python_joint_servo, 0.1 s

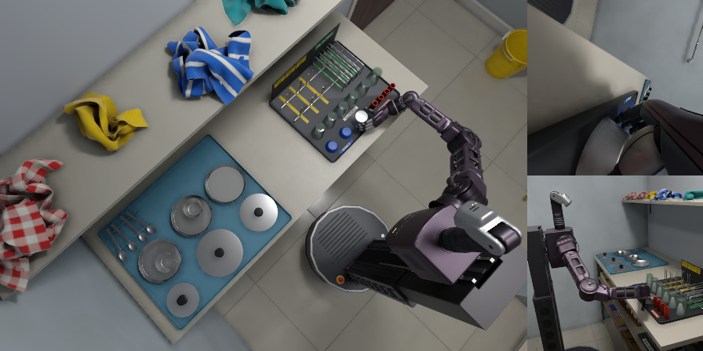R joints 14 57 -18 78 -61 66 25, 484 -306 28, 76 31 -57, -42 90 -8, 81, tips 12 -10 103, 18 88 104, 3 89 105, -10 89 102, -24 87 86. Torso joints 713. Base. Camera 394 373 1290, 15 -15 -98, -68 -73 0
arm.servo_j([0.252, 0.989, -0.322, 1.356, -1.070, 1.148, 0.429])
arm.gripper.move(0.081)
arm.move_thumb(0.012, -0.010, 0.103)
arm.move_index(0.018, 0.088, 0.104)
arm.move_middle(0.003, 0.089, 0.105)
arm.move_ring(-0.010, 0.089, 0.102)
arm.move_little(-0.024, 0.087, 0.086)
torso.move(0.713)
base.move(0.000, 0.000, 0.000)

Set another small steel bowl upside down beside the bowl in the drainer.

arm.servo_j([0.232, 1.013, -0.308, 1.391, -1.057, 1.140, 0.447])
arm.move_thumb(0.013, -0.010, 0.103)
arm.move_index(0.018, 0.089, 0.105)
